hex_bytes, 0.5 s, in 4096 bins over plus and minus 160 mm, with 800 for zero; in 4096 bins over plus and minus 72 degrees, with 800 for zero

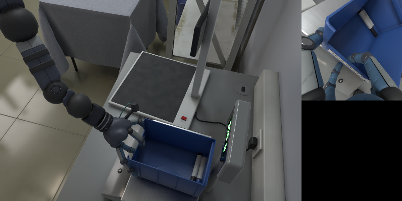R -26 718 354, 72 67 -20, -26 0 -96, 150, tips 0 -78 146, -8 0 134, -1 88 144, -48 1 147. Base. Camera 1610, 0 79 61, 100 0 0

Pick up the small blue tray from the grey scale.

9047F55F97FF7947FB1AE800800800800800800800800800800800800800800800
